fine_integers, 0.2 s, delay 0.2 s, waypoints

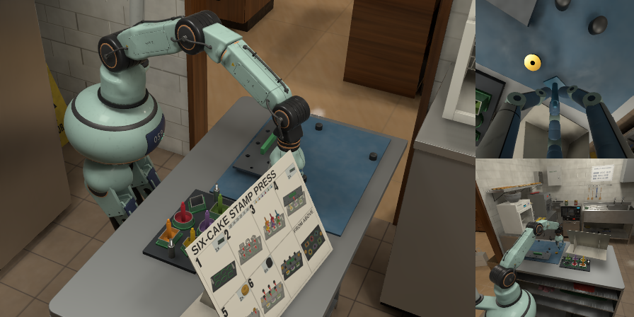R 590 -276 66, 0 -1 -100, 99 -15 0, 14, tips 0 -14 147, 13 8 147, -14 8 147. Base. Camera 859 -1611 1211, -23 76 -61, 95 30 2
59000,-27576,6557,23772,20445,-18,1412,0,-1423,14670,1335,754,14683,-1363,760,14674,0,0,0

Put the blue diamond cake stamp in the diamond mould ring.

58998,-27565,6643,23772,20444,-19,0,0,-619,14376,313,174,14274,-361,160,14259,27,47,-4
